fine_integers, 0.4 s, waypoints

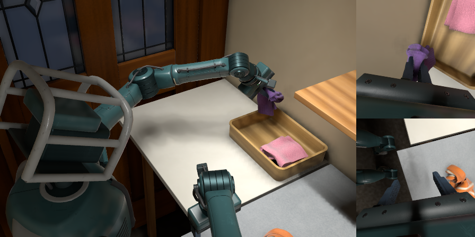R 344 -75 956, 12 24 -96, 96 21 17, 80. L 701 372 984, 67 18 -72, -70 -16 -70, 11. Base. Camera 107 -611 1731, 21 76 -61, 96 -27 0
34399,-7513,95586,-18971,-23955,-4149,8025,70056,37230,98438,-19260,15282,-5968,1121,0,0,0

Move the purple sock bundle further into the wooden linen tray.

34380,-7462,95616,-18960,-23961,-4161,8025,69800,35120,92080,-19262,15252,-6001,649,-7,12,1
